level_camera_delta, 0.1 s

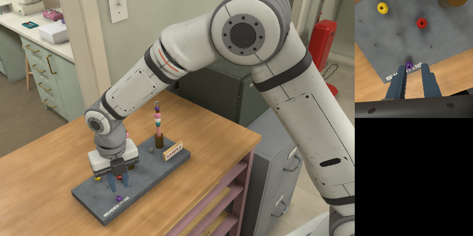R -163 611 537, 0 100 0, 89 0 46, 22. Camera 688, -1 60 80, 100 2 0

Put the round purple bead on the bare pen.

R496513489500500500500
